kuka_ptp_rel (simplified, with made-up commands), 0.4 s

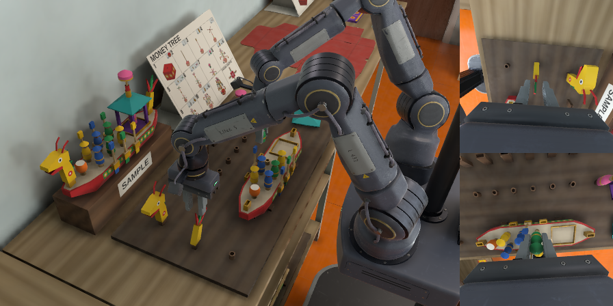R joints -25 39 6 94 -25 60 45, 449 -16 939, 0 0 -100, -1 -100 0, 22. L joints -12 30 -27 93 -8 56 82, 487 302 929, 0 0 -100, 100 -1 0, 25. Torso joints 489. Base. Camera 81 943 1746, 33 -68 -65, -90 -44 0

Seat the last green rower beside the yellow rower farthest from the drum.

R: PTP_REL {A1 0.56, A2 1.88, A3 0.19, A4 6.00, A5 -2.79, A6 -7.11, A7 3.95}
R: GRIP(19.3)
L: PTP_REL {A1 -0.07, A2 -0.10, A3 -0.01, A4 -0.08, A5 -0.03, A6 0.19, A7 0.03}
SET_torso({t1 -1.2})
